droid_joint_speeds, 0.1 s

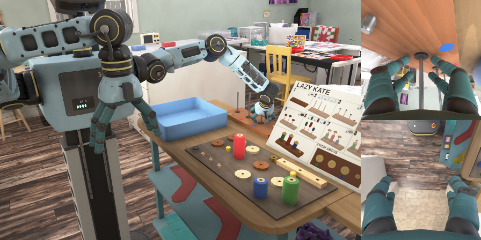R joints 120 13 -101 68 119 -97 -36, 508 -43 1154, 0 0 -100, 0 100 0, 112, tips 19 -66 131, 19 66 131, -19 66 131, -19 -66 131. L joints -11 105 -49 68 92 -60 33, 129 782 872, -51 39 -77, -61 -79 1, 40, tips 18 26 131, 19 -29 131, -19 -25 131, -19 25 131. Torso joints 703. Base. Camera 1049 -229 1408, -80 48 -37, 53 85 -5

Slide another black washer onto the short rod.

[0.00, 0.00, 0.00, 0.00, 0.00, 0.00, 0.00, 0.00, 0.000, 0.000, 0.000, 0.000, 0.000, 0.000, 0.000, 0.000, 0.000, 0.000, 0.000, 0.000, -0.10, 0.02, 0.05, 0.00, 0.05, 0.03, 0.00, 0.65, 0.000, 0.000, 0.000, 0.000, 0.000, 0.000, 0.000, 0.000, 0.000, 0.000, 0.000, 0.000, 0.001, 0.000, 0.000, 0.00]
